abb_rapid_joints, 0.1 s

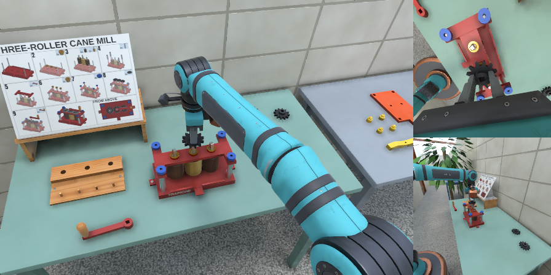R joints 11 -1 96 0 85 112, 636 -116 204, 0 0 -100, 83 -56 0, 29. Camera 127 289 869, 51 -47 -72, -65 -76 4
MoveAbsJ [11.5,-1.2,96.4,0.0,84.5,112.3], vmax, fine, tool0;
g_MoveTo 28.9;

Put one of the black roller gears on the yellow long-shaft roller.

MoveAbsJ [11.5,-1.2,96.5,0.0,84.5,112.2], vmax, fine, tool0;
g_MoveTo 0.0;
